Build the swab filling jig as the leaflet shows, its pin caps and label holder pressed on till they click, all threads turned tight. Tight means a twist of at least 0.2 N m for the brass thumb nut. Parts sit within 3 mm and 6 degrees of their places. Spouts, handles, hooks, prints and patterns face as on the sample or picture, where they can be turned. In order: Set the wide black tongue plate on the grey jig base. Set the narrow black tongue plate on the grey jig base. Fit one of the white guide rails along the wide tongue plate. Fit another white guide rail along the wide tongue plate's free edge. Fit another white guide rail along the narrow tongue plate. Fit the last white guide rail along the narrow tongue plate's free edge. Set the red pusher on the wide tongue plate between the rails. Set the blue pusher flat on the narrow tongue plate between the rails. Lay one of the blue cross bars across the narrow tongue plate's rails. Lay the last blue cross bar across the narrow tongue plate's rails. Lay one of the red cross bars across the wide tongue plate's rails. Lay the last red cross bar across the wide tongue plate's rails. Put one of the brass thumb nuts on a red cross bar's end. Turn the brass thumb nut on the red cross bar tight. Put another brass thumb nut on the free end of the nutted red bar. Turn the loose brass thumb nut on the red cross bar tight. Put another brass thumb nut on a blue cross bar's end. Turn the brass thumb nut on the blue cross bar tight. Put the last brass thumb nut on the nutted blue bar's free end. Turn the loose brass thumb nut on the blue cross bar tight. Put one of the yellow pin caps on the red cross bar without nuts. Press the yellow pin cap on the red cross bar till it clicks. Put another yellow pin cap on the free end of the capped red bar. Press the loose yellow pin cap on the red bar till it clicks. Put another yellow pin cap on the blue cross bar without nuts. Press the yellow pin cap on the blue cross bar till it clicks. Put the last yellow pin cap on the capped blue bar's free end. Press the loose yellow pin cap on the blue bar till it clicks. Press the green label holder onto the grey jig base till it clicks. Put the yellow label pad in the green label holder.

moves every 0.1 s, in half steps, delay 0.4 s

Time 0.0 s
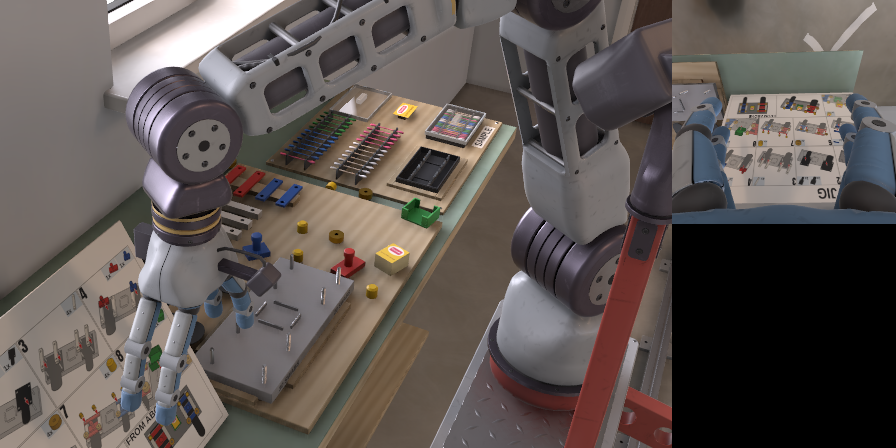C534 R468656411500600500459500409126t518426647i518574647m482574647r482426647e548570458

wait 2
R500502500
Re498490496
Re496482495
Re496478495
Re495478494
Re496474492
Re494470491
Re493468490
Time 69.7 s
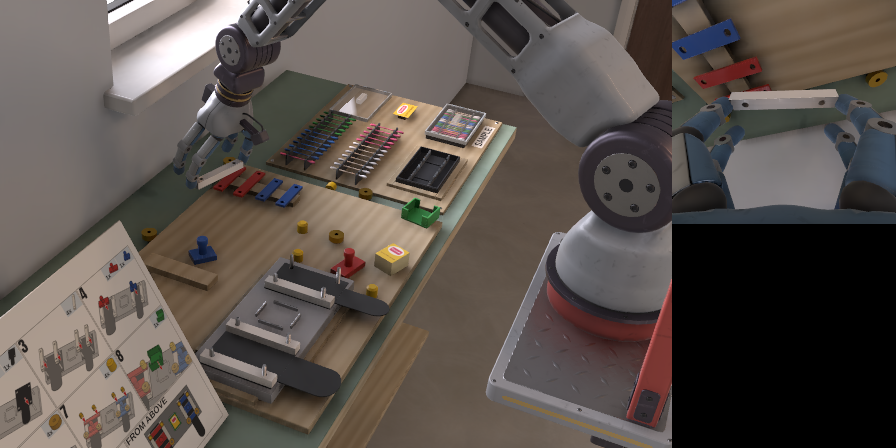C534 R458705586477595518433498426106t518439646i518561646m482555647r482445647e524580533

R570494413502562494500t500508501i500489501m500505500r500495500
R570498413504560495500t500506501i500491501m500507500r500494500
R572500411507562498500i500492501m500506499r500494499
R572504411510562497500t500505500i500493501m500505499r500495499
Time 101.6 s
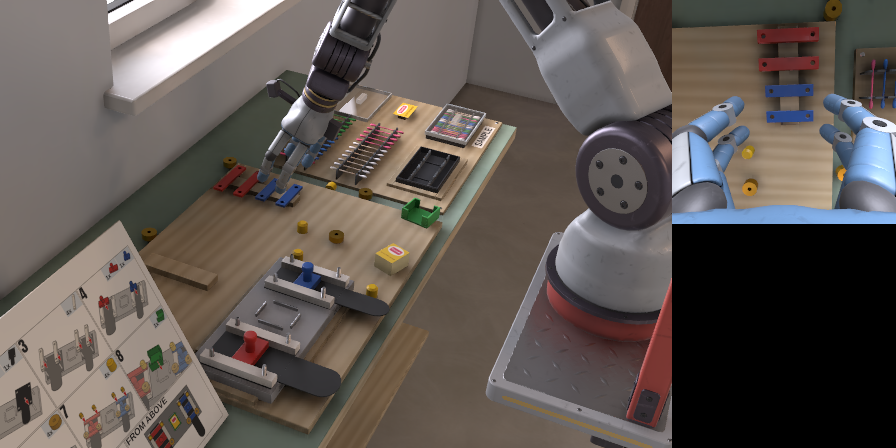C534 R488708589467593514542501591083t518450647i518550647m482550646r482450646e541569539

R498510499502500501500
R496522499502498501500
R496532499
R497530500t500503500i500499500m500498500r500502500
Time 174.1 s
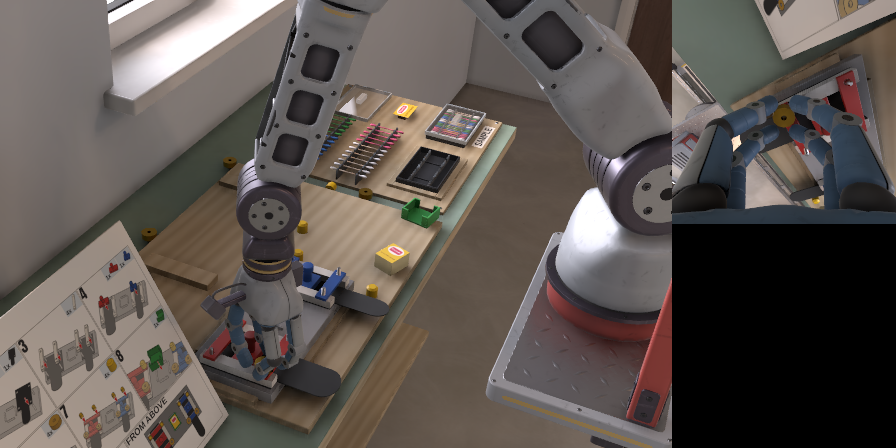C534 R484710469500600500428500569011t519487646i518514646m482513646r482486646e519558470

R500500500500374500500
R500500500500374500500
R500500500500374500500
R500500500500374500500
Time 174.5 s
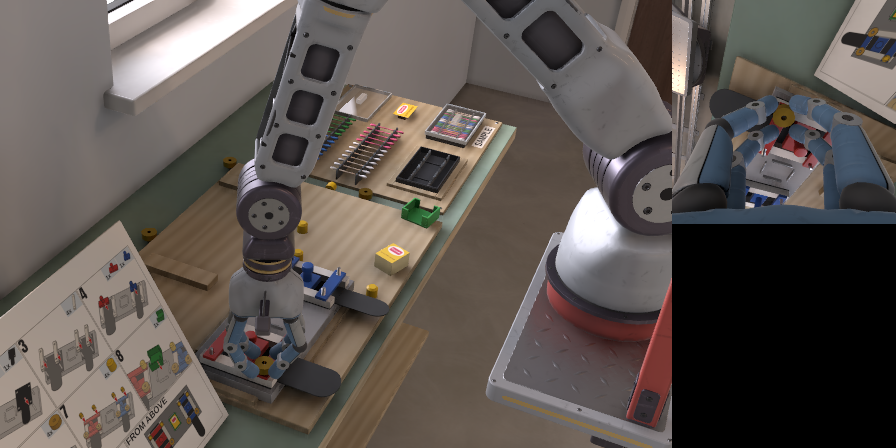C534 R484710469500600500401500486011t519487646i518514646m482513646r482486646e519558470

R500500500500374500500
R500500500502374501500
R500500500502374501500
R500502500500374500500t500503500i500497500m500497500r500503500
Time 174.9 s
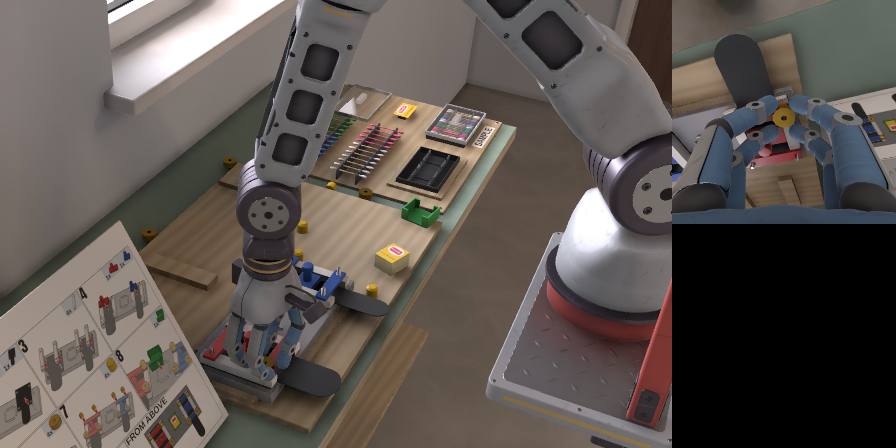C534 R484710469500600500449500414011t519487646i518514646m482513646r482486646e519558470

R500504500501374498500t500504500i500496500m500496500r500505500
R500506500500374500500t500504500i500496500m500496500
R500506500500372500500t500504500i500496500m500495500r500505500
R500504503500400500500t500504500i500496500m500495500r500505500
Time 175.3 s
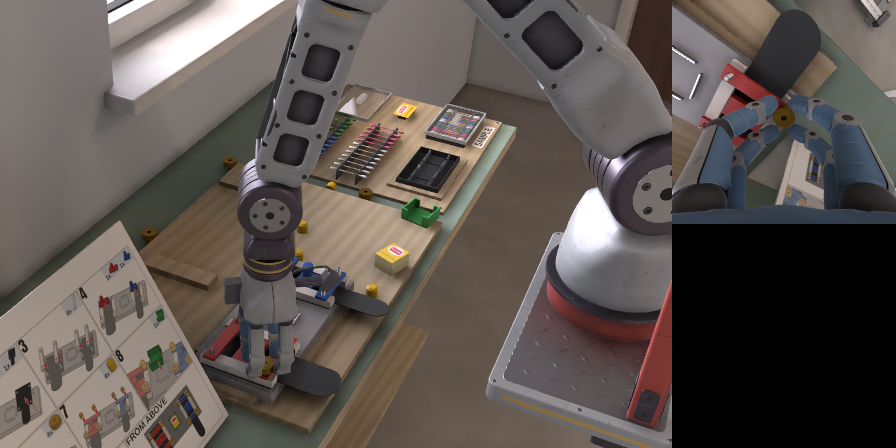C534 R484710469500600500535500406011t519487646i518514646m482513646r482486646e519558470

R500502500502448501500t500504500i500496500m500495500r500505500
Rt500503500i500496500m500501500
R500500500500498500500t500504498i500494497m500494497r500507497
Rt500509496i500487494m500486494r500514494
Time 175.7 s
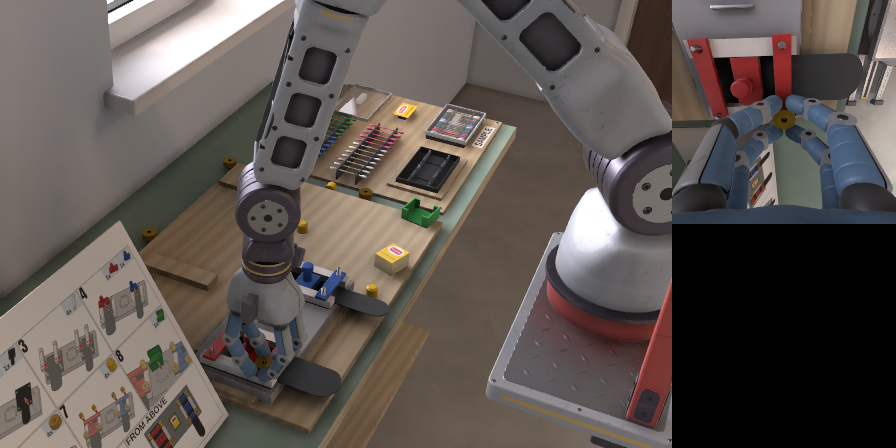C534 R484711469500600500595500468001t519492646i518509646m482508647r482491647e518559470

Rt500508496i500488494m500486494r500512494
Rt500506497i500491496m500489496r500510495
R500500500500526500500
R500500500500570500500
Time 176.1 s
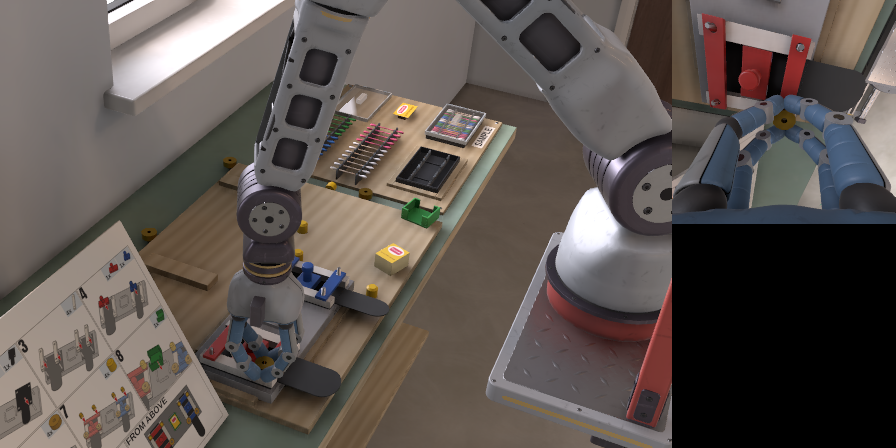C534 R484711469500600500598500481000t519494646i518507646m482507647r482494647e518559470

R500500500500602500500
R500500500500614500500t500507497i500489495m500487494r500511495
R500500500500618500500t500509496i500487494m500485493r500513493
R500500500500618500500t500510495i500485493m500484492r500515492
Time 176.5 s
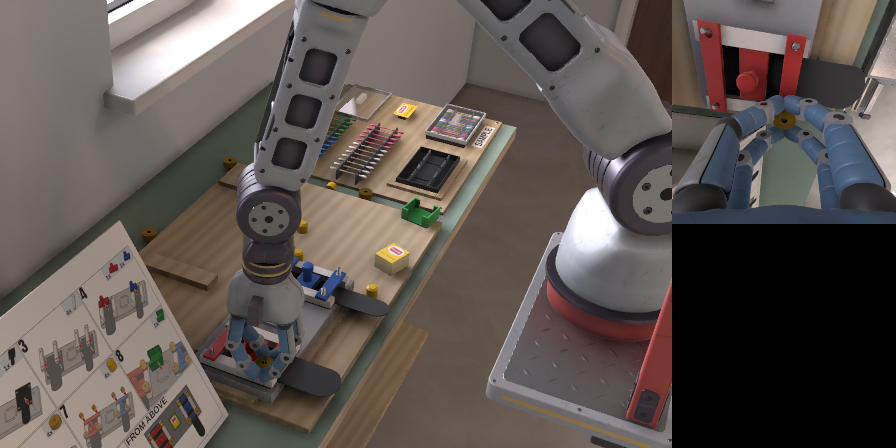C534 R484711469500600500595500468000t519495646i518506646m482506647r482495647e518559470

R500500500500618500500t500511495i500484492m500482491r500517491
R500500500500618500500t500513494i500482491m500480490r500519490
R500500500500616500500i500481490m500479489r500520489
R500500500499616502500
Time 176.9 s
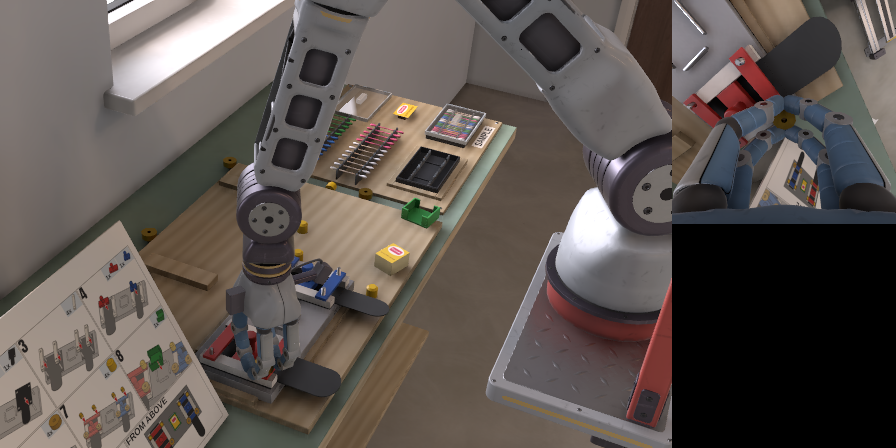C534 R484711469500600500543500410000t519495646i518506646m482506647r482495646e518559470

R500500500499618502500t499513493
R500498500500618500500
R500498500498618499500
R500500500500616500500
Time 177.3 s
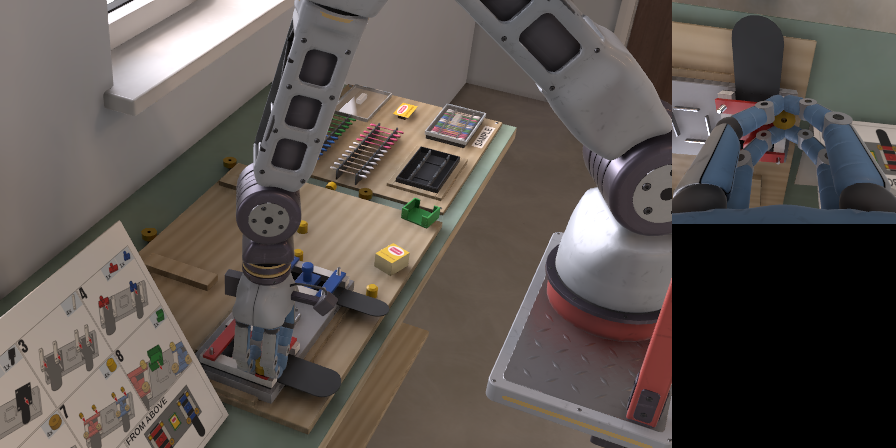C534 R484711469500600500462501407000t519495646i518505646m482506647r482495646e518559470

R500500503500616500500
R500500500500618500500
R500500500500618500500
R500500500500618500500
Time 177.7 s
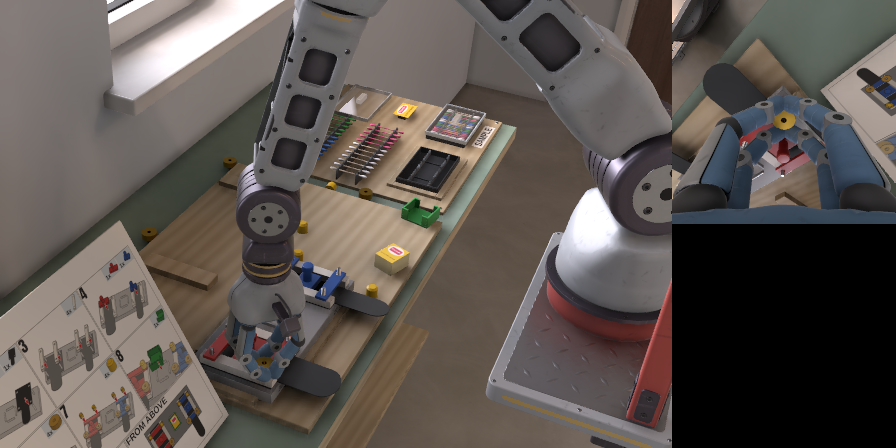C534 R484711469500600500406500466000t519495646i518505646m482506647r482495646e518559470

R500498500499618502500
R500498500499618502500
R500500500500616500500
R500500500500616500500
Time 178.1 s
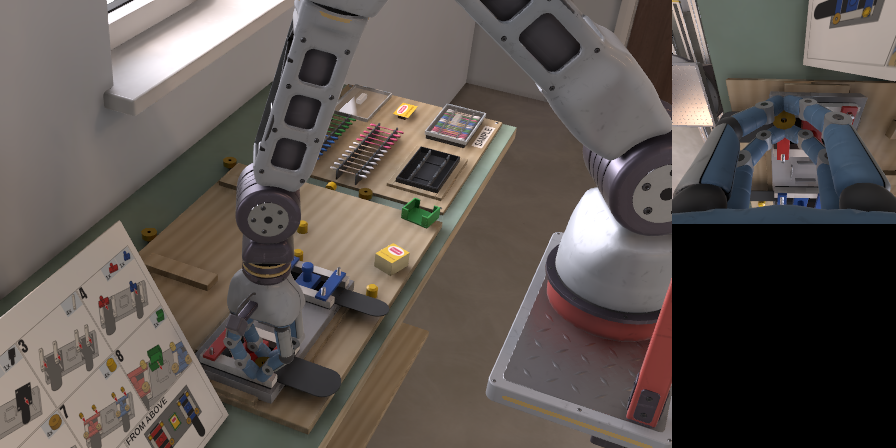C534 R484711469500600500411500546000t519495646i518505646m482506647r482495646e518559470

R500500500500616500500
R500500500500618500500
R500500500500618500500
R500498500500618500500
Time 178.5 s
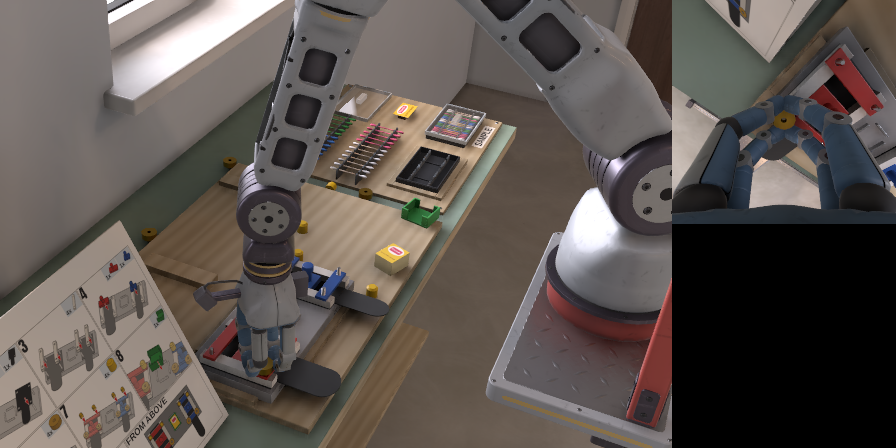C534 R484711469500600500474500597000t519495646i518505646m482506647r482495646e518559470

R500498500500616500500t500511494i500484491m500482490r500517491
R500500500500616500500t500504497i500493496m500492495r500507495
R500500500500592500500t500495500i500504500m500503499r500496499
R500498500500550500500t500492500i500508501m500507500r500492500
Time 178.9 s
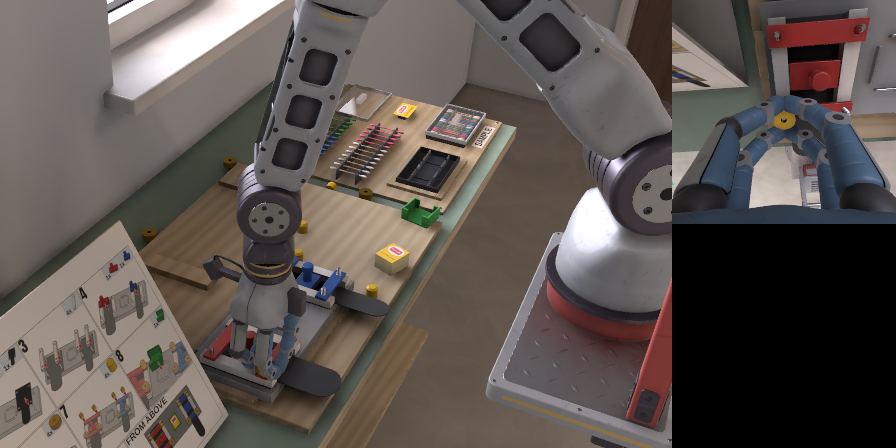C534 R484711469500600500554500584000t519495646i518505646m482506647r482495646e518559470

Rt500494501
Ri500506501m500505501r500494502
Rr500497501
R500500500500472500500i500501500m500501500
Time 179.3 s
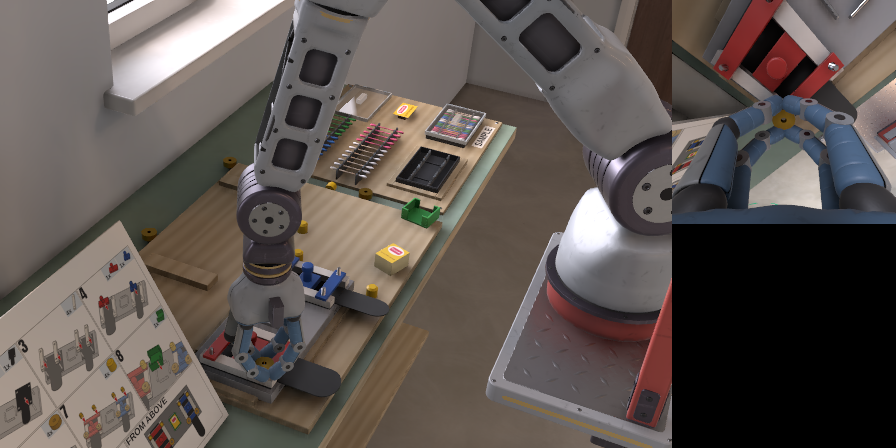C534 R484711469500600500596500528000t519492646i518507645m482508646r482493645e518559470

R500498500500426500500
R500496500500390500500
R500494500500376500500
R500494500500374500500
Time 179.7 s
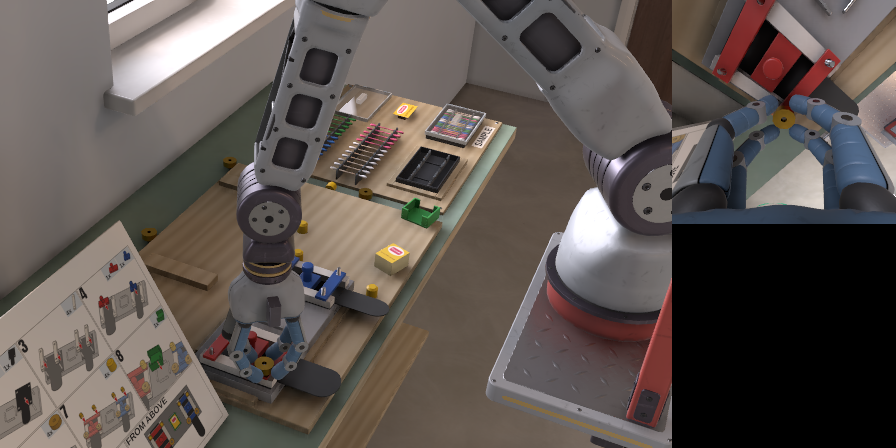C534 R484711469500600500596500527011t519487647i518514647m482513647r482487647e518559470

R500496500500374500500
R500500500500374500500
R500502500500372500500
R500500500500372500500
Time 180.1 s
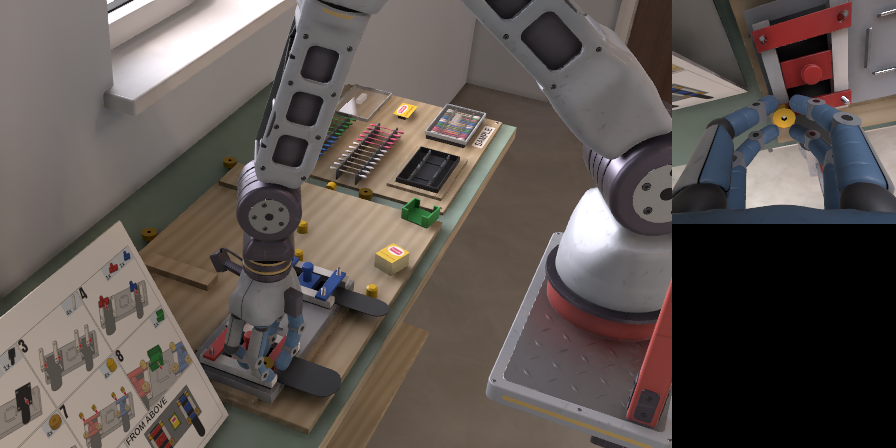C534 R484710469500600500551500586011t519487647i518514647m482513646r482486647e518558470

R499500502500374500500
R499500502500374500500
R500500500500374500500
R501500498500374500500
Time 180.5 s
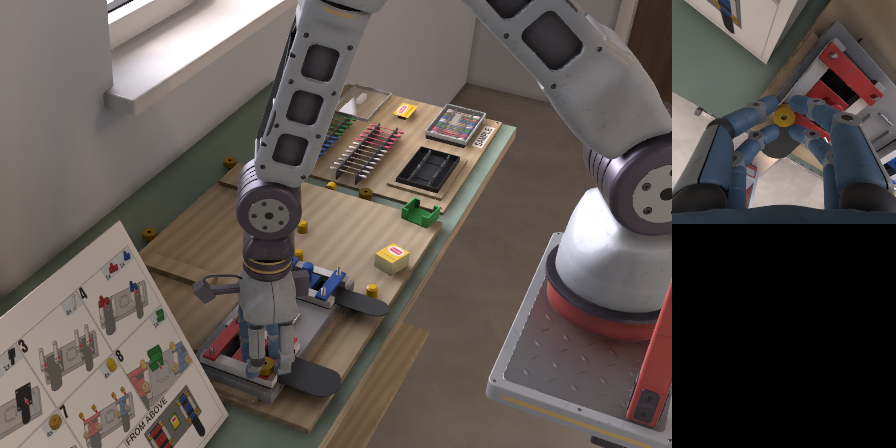C534 R484710469500600500464500593011t519487647i518514647m482513646r482486647e519558470

R500500500500374500500
R500500500500374500500
R500500500500374500500
R500500500500374500500
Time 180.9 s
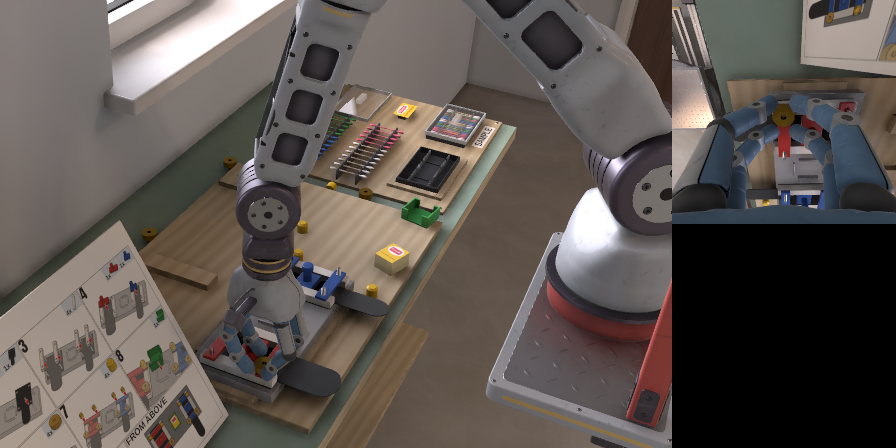C534 R484710469500600500405500530011t519487647i518514647m482513646r482486647e519558470

R500500500500374500500
R500500500502374501500
R500500500502372501500
R500500500500372500500
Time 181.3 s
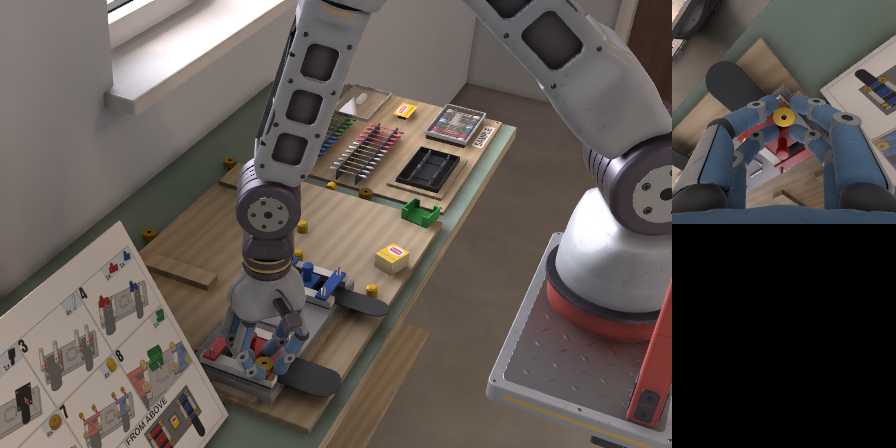C534 R484710469500600500417500445011t519487647i518514647m482513646r482486647e519558470

R500500500500374500500
R500502500500374500500t500504500i500496500m500497500r500504500
R500504500500374500500t500506500i500495500m500495500r500506500
R500506500500374500500t500506500i500495500
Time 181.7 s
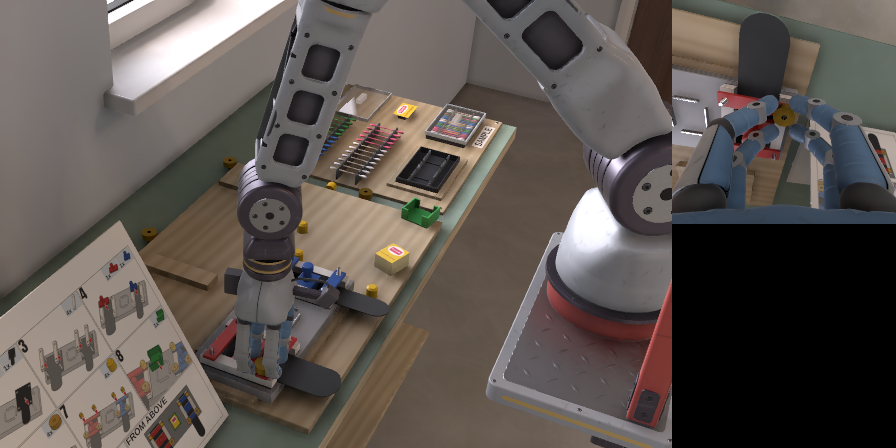C534 R484710469500600500492500400011t519487647i518514647m482513646r482486647e519558470

R500506500502374501500t500506500i500495500m500495500r500506500
R500504500502400501500i500495500m500495500r500505500
R500502500500448500500t500502498i500496498m500497498r500504498
Rt500509496i500487494m500488495r500513494
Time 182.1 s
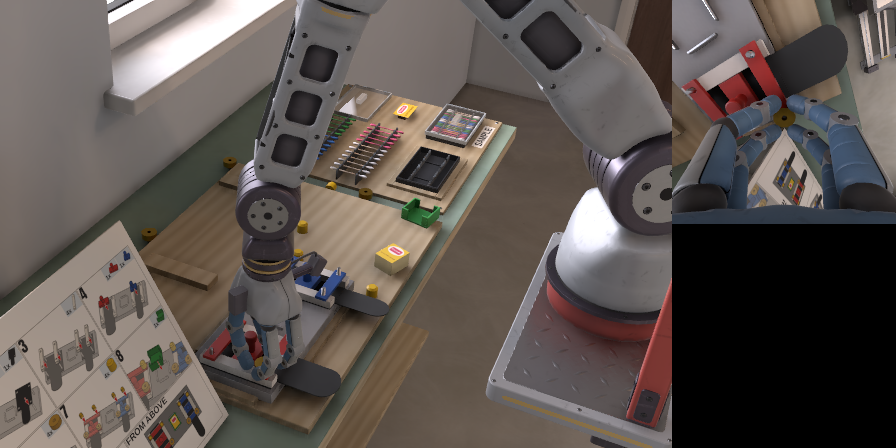C534 R484710469500600499573500431003t519491647i518510647m482510647r482490647e518558470

Rt500512494i500484492m500485493r500516492
Rt500508497i500490496m500490496r500510496
R500500500500524500500t500510495i500485493m500486493r500514493
R500500500500564500500t500515492i500478489m500480489r500521489
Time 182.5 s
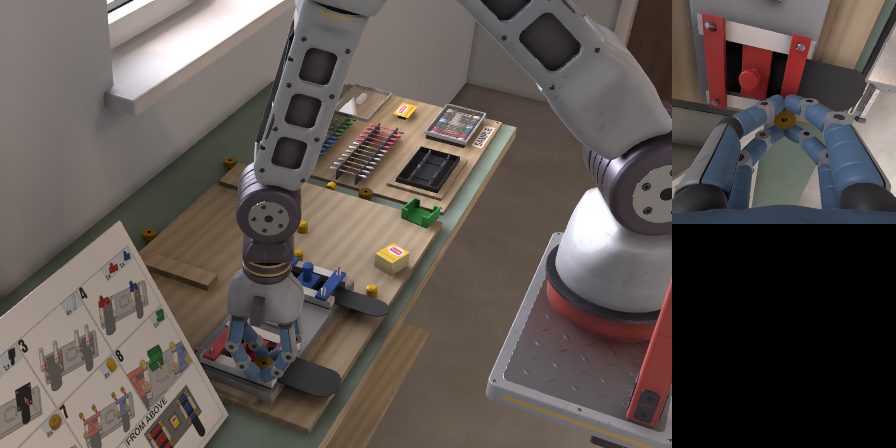C534 R484711469500600500598500481000t519494647i518507647m482507646r482494647e518559470

R500500500500596500500t500517491i500476487m500477487r500523487
R500500500500608500500
R500500500500610500500
R500500500500610500500i500476486m500476486r500523486
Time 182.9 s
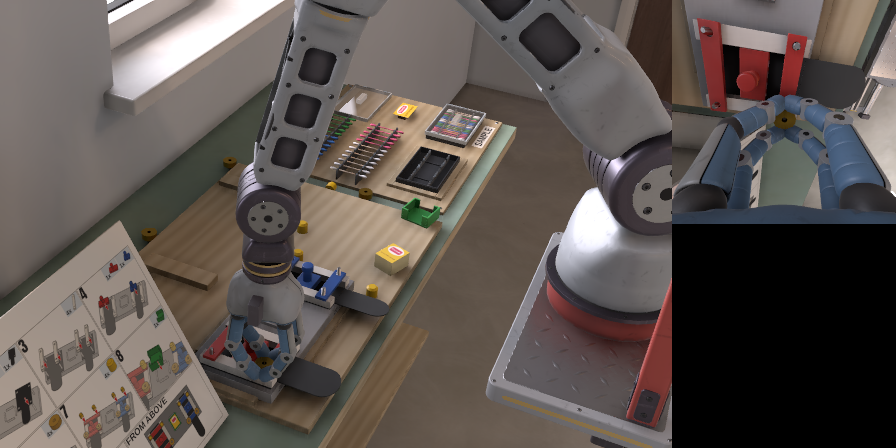C534 R484711469500600500595500470000t519496646i518507646m482506646r482495646e518559470

R500500500500610500500t499520489i500473484m500473484r500526484
R500500500500610500500t499518490i500475486m500475486r500524486
R500498500498610499500t499517491m500476487
R500498500498610499500t500519489i500473484m500473484r500526484
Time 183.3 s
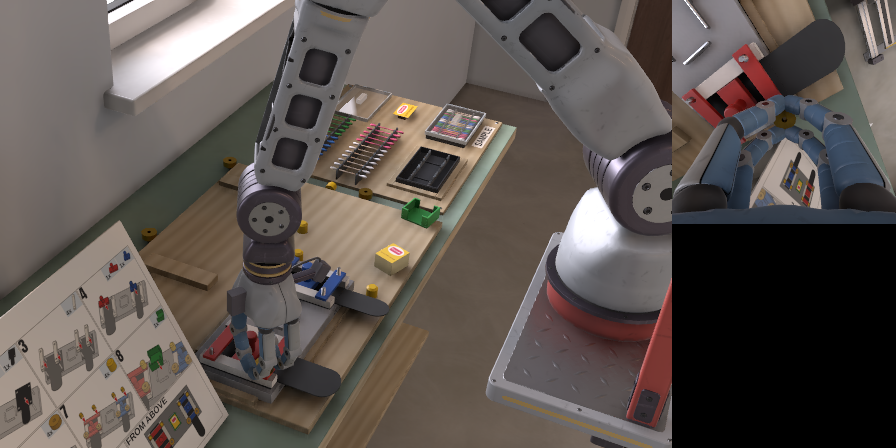C534 R484711469500600500548500412000t519496646i518506646m482506646r482496646e518559470

R500500500500610500500t500516492i500477488m500478488r500522488
R500500500500610500500t500518490i500474485m500475486r500525485
R500500500500610500500t499520488i500471482m500472483r500528482
R500500500500612500500t499519490i500474485m500475486r500525485
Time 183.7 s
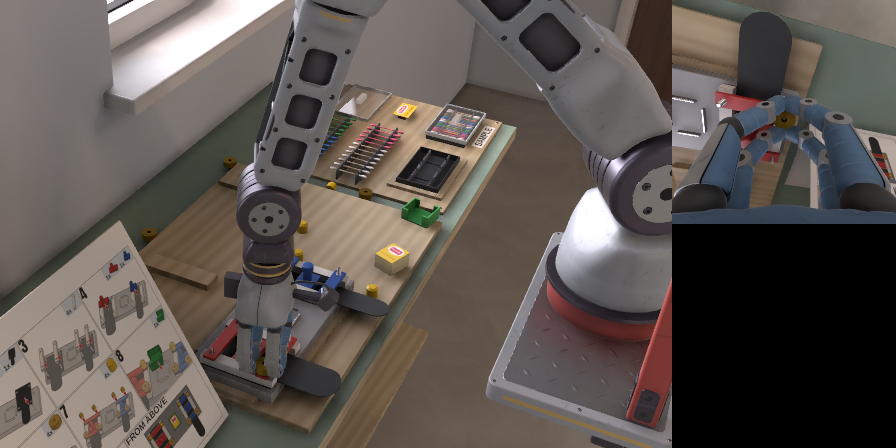C534 R484711469500600500473500404000t519496646i518506646m482506646r482496646e518559470

R500500500500610500500t499517491i500476487m500477487r500523487
R500498500500610500500t500518490i500474485m500475486r500525485
R500498500500610500500t500517491i500476487m500477487r500523487
R500500500500610500500i500477487r500522487
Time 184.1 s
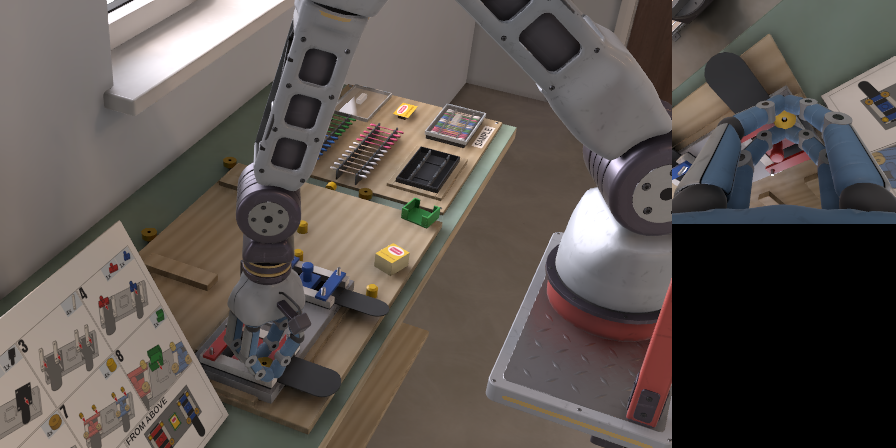C534 R484711469500600500413500451000t519496646i518506646m482506646r482496646e518559470

R499500502500610500500i500476486m500476486r500523486
R499500502500610500500t499516491i500477487m500477487r500522487
R500500500500610500500
R501500498500610500500m500477488
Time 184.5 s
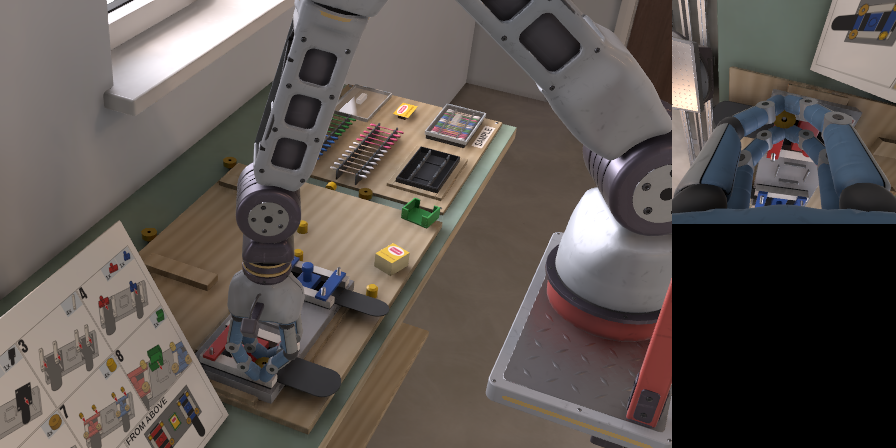C534 R484711469500600500404500526000t519496646i518506646m482506646r482496646e518559470

R501500498500610500500
R500500500500610500500
R500500500500610500500
R500500500500610500500t500516491i500478487m500476486r500523486
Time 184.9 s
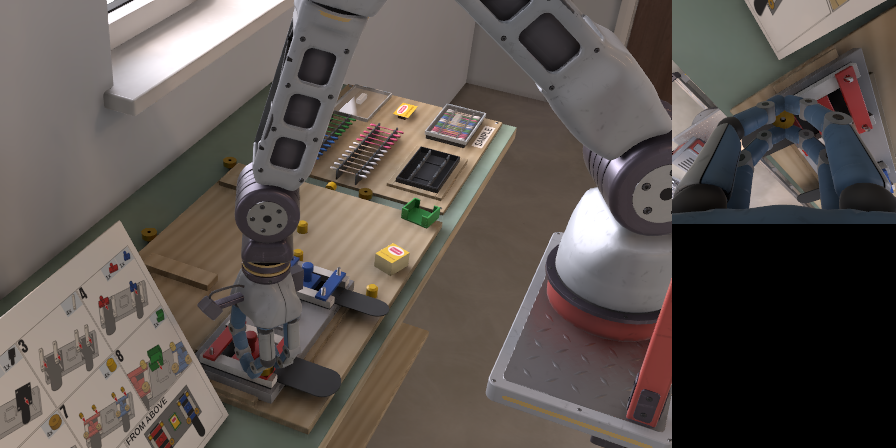C534 R484711469500600500450500587000t519496646i518506646m482506646r482496646e518559470

R500500500500588500500t500515492i500479488m500479488r500520488
R500500500500546500500r500520489
hold
hold
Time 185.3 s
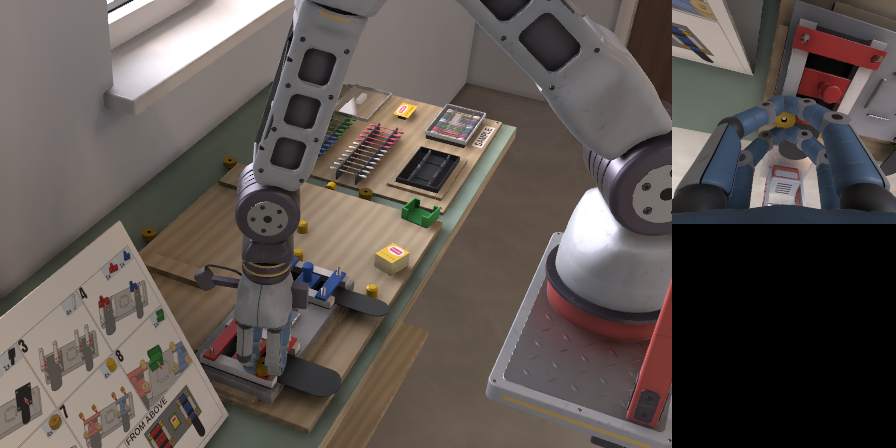C534 R484711469500600500526500597000t519496646i518504646m482505646r482498645e518559470

R500500500i500478488
Rt500510494i500485492m500484491r500513492
Rt500499498i500498497m500497497r500500498
Rt499491500i500508500m500506500r500490501
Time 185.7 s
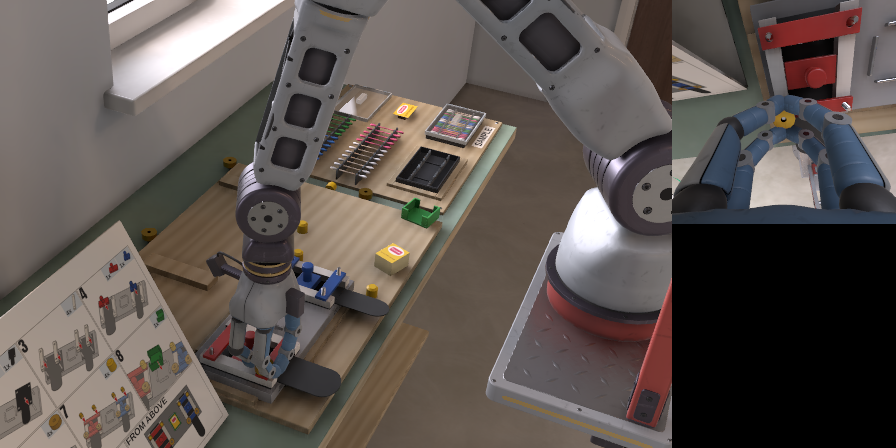C534 R484711469500600500553500585000t519496646i518506646m482507647r482497646e518559470

Rt499491500i500509500m500507500r500490501
Ri500508502r500491502
Ri500504501
Rr500498500
R500500500500494500500
R500498500500462500500
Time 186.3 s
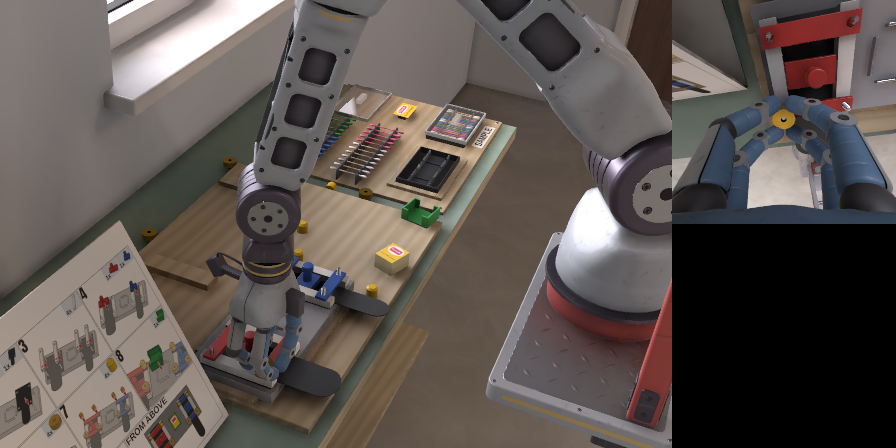C534 R484711469500600500553500585006t518488646i518511646m482511646r482490646e518559470

R500496500500426500500
R500494500502406501500
R500494500500402500500
R500496500500402500500
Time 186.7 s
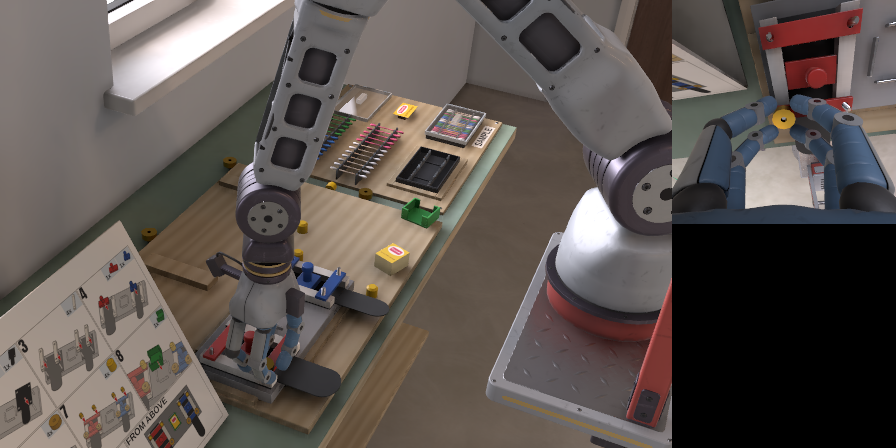C534 R484711469500600500552500586013t518486646i518515647m482514646r482486647e518559470

R499498502500402500500
R500500500500402500500
R500500500500408500500t500497500i500502500m500503500r500498500
R500502500500440500500i500503500m500504500r500497500
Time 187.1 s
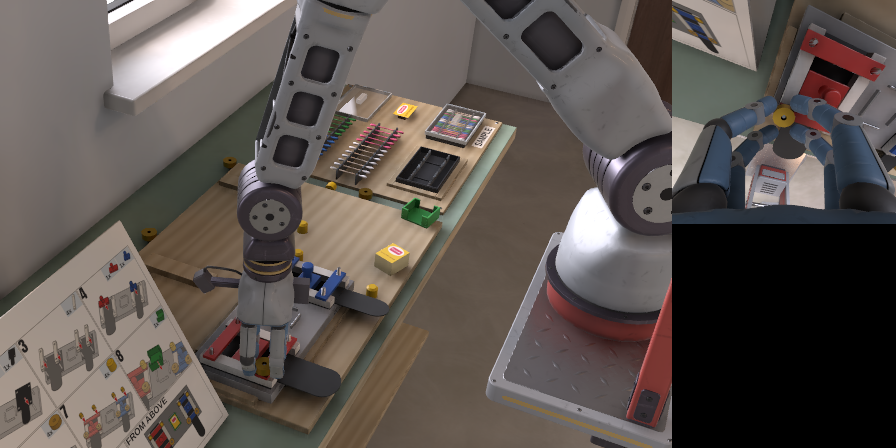C534 R484710469500600500495500600013t518486646i518515647m482514646r482485646e518558470

R500502500500476500500i500503500r500497500
hold
R500498500t500498500i500502500m500502500r500498500
R502494501t500494500i500505500m500505500r500495500
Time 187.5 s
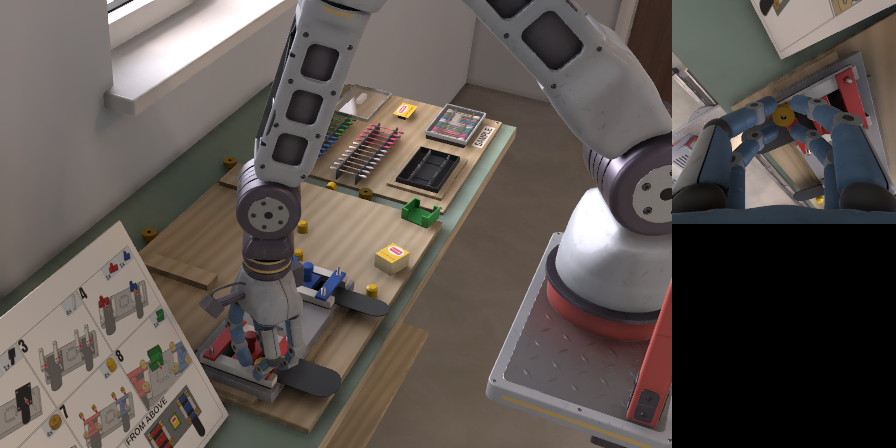C534 R484710469500600500433500574014t518485646i518515647m482515646r482485646e519558470

R506490505i500506500m500506500r500494500
R513494512
R516502519
R514512515
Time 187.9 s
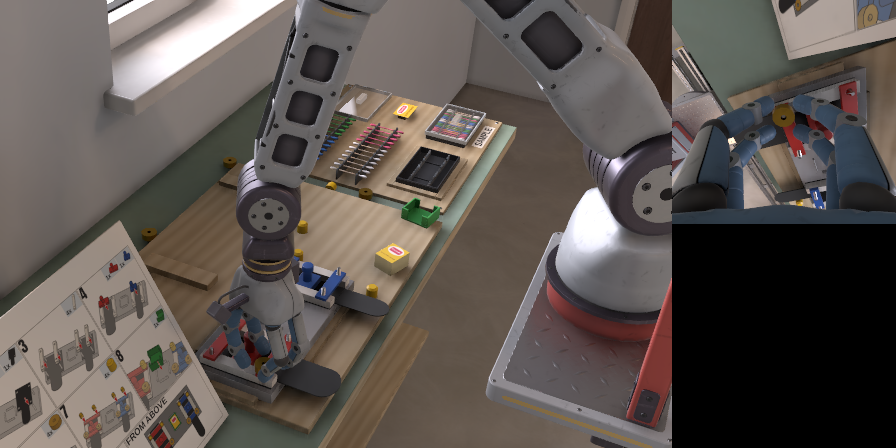C534 R484710469500600500425500567019t518482646i518518647m482518646r482482646e518558470

R508518509t500501500i500498500m500499500r500502500
R503514502t500504500i500495500m500495500r500505500
hold
Rt500504500i500495500m500495500r500505500
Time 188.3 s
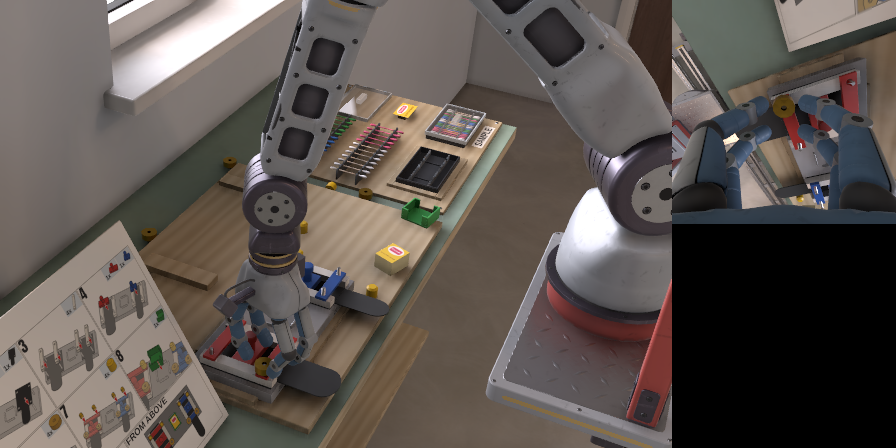C534 R486709471500600500426500567030t518477646i518523647m482524646r482477646e520557472

Rt500504500i500495500m500495500r500505500
Ri500499500m500495500r500505500
Rt500499500m500495500r500505500
Ri500500499m500495500r500505500
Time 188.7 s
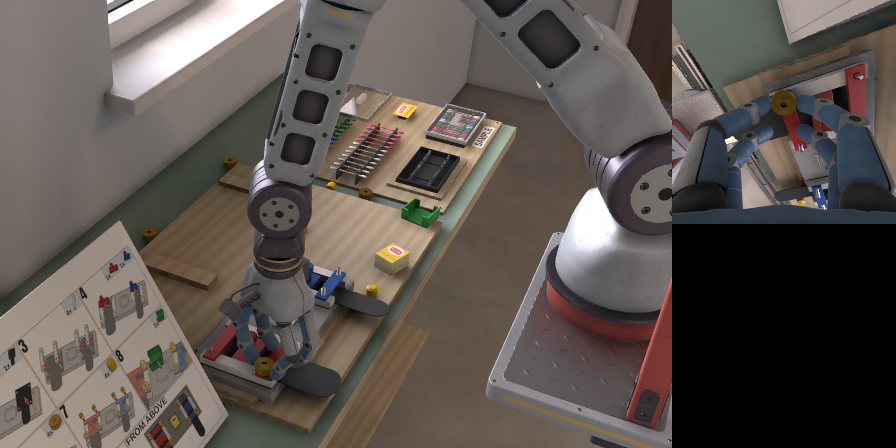C534 R487711472500600500426500567024t518480646i518520647m482520646r482480646e518559472

Rm500495500r500505500
Rm500495500r500505500
Rm500495500r500505500
Rm500495500r500505500
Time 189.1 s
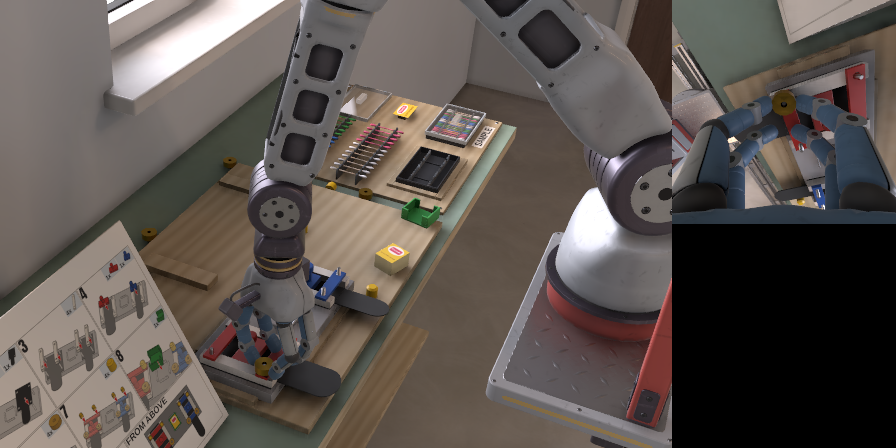C534 R487711472500600500426500567022t518481647i518520647m482515646r482485647e518559472

Rm500495500r500505500
Rt500506498i500491497m500492496r500508496
Rt500518493i500474489m500477486r500524486
Rt500527486i500461478m500464473r500536473
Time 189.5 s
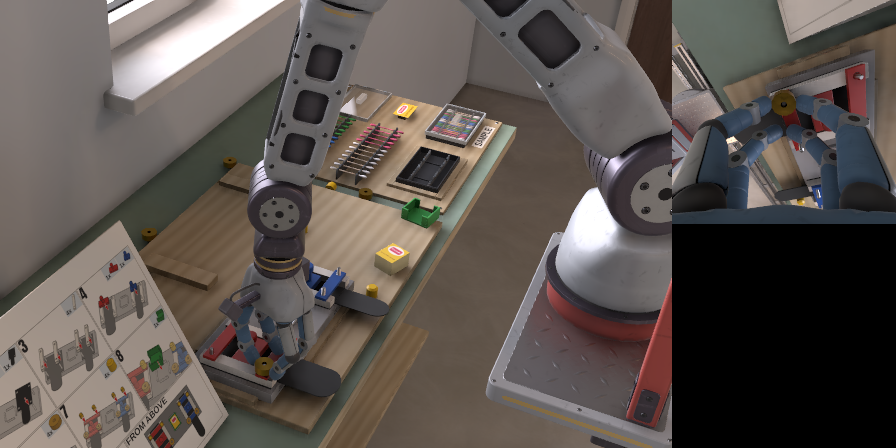C534 R487711472500600500426500567023t518480646i518520647m482509647r482491647e518559472

Rt500528485i500459475m500463471r500538471
Rt500529485i500459475m500462472r500538471
Rm500463472
hold
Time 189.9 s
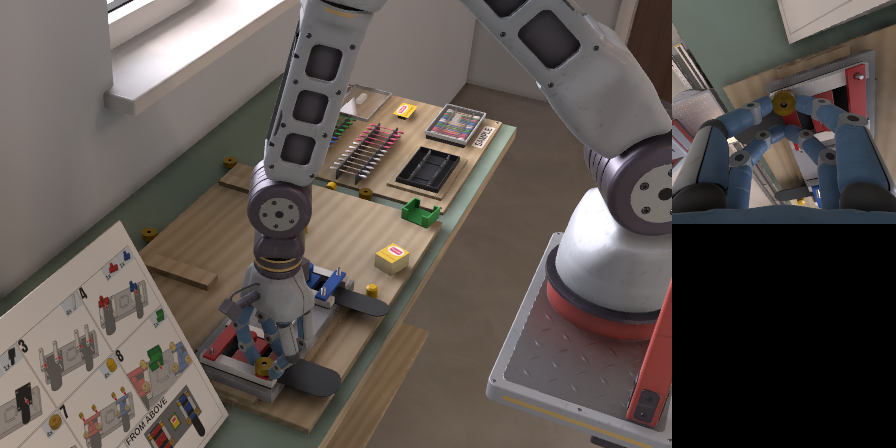C534 R487711472500600500426500567019t518483646i518518646m482506646r482495646e518559472

hold
R503500500500516500500
R504500498500532500500
R504502495500540500500
R504502495500540500500
R504504495500542500500
R504504495500542500500
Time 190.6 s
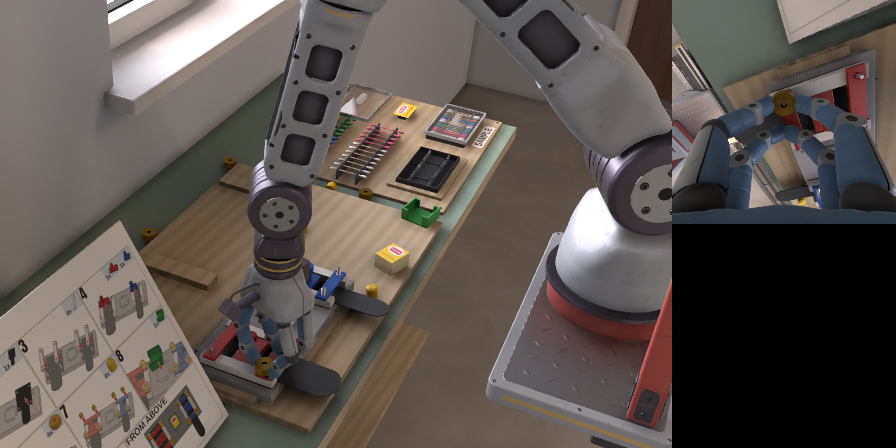C534 R487711472500600500428500569017t518484645i518517646m482505645r482495645e518559472

R504504495500542500500
R504504495500542500500
R504504495500542500500
R502504494500540500500
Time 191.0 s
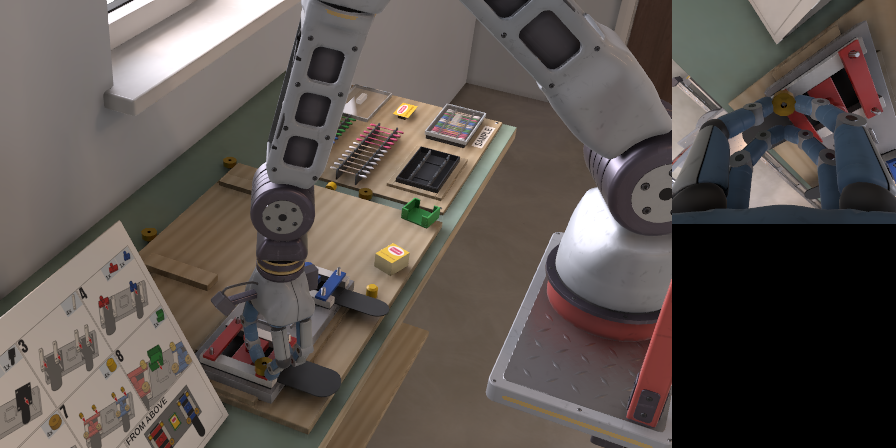C534 R488712471500600500450500587017t518484645i518517646m482505645r482495645e518559471

R502504497500530500500
R501504498500520500500
R501504498500516497500
R501504498500514497500
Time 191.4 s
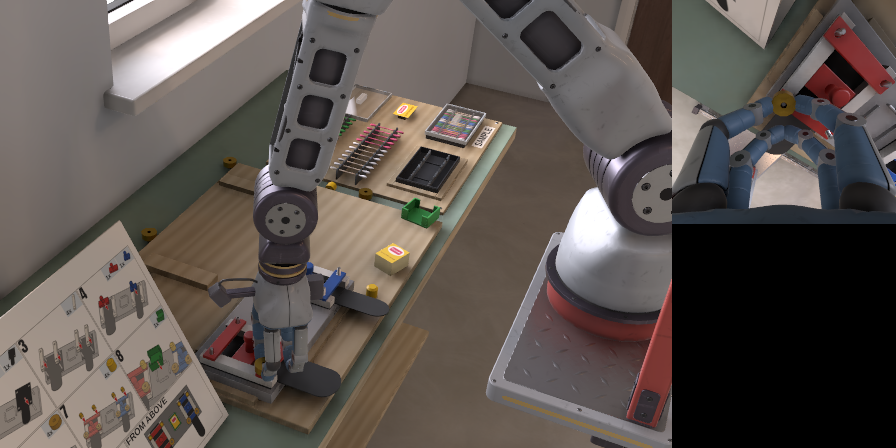C534 R489712470500600500477500597017t517484645i518517646m482505645r482495645e518559470

R501504498500514500500
R501504498500516500500
R502504497500526500500
R501504496500534497500
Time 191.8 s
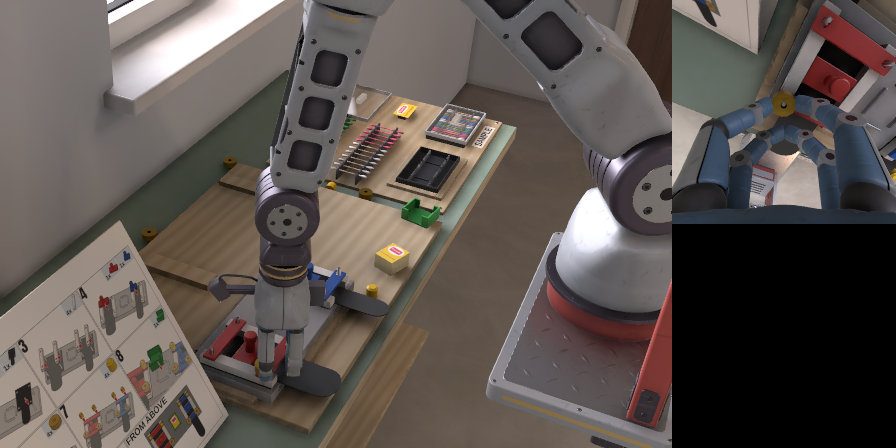C534 R489712469499600500494500600017t517484645i518517646m482505645r482495645e518559470

R501504496500540497500
R499504494500542500500
R499504494500542500500
R499504494500540500500
